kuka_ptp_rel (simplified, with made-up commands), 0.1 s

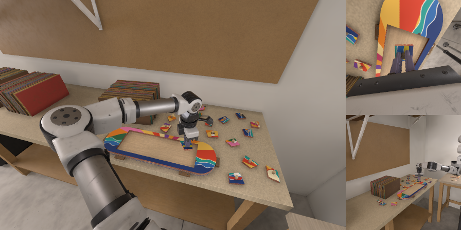R joints -61 105 96 113 78 79 14, 696 36 91, 0 0 -100, -90 -44 0, 10. Torso joints 684. Base. Head 11 39. Camera 254 17 607, 77 15 -63, 19 -98 0

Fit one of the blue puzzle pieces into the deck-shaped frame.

PTP_REL {A1 -3.45, A2 -0.40, A3 0.05, A4 1.05, A5 0.80, A6 -0.02, A7 6.46}
GRIP(0.0)
